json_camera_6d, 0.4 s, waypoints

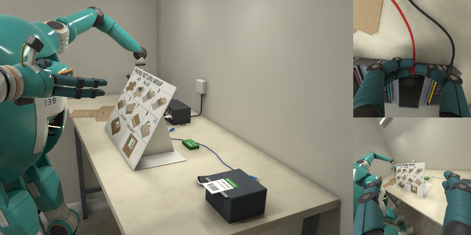R -225 -91 677, 40 -20 89, 87 40 -30, 126, tips 0 -75 146, 12 74 147, -12 74 147. L -191 -115 1738, 1 95 31, -45 -28 85, 3, tips 0 13 129, 12 -4 130, -12 -10 130. Base. Camera 497, 1 -95 -32
{"right": {"position": [-0.225, -0.091, 0.677], "rotation": [0.297, -0.893, -0.337, 0.867, 0.400, -0.296], "gripper": 0.126, "thumb": [0.000, -0.075, 0.146], "index": [0.012, 0.074, 0.147], "middle": [-0.012, 0.074, 0.147]}, "left": {"position": [-0.191, -0.115, 1.738], "rotation": [-0.892, 0.148, -0.427, -0.451, -0.275, 0.849], "gripper": 0.003, "thumb": [0.000, 0.013, 0.129], "index": [0.012, -0.004, 0.130], "middle": [-0.012, -0.010, 0.130]}, "base": [0.000, 0.000, 0.000]}

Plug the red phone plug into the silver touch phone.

{"right": {"position": [-0.222, -0.091, 0.679], "rotation": [0.299, -0.893, -0.336, 0.867, 0.402, -0.296], "gripper": 0.126, "thumb": [0.000, -0.075, 0.146], "index": [0.012, 0.074, 0.147], "middle": [-0.012, 0.074, 0.147]}, "left": {"position": [-0.177, -0.116, 1.742], "rotation": [-0.893, 0.162, -0.420, -0.450, -0.271, 0.851], "gripper": 0.000, "thumb": [0.000, 0.007, 0.126], "index": [0.012, 0.001, 0.127], "middle": [-0.012, -0.005, 0.127]}, "base": [0.000, 0.000, 0.000]}
